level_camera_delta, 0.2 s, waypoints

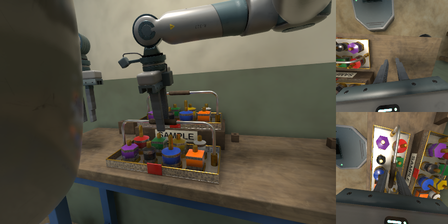R -23 133 473, 7 98 17, 33 -19 92, 32. L -299 118 561, 0 100 0, -99 0 15, 26. Camera 256, -1 20 98, 100 6 0

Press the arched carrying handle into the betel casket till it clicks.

R498491499499500500500 L500500500500500500500
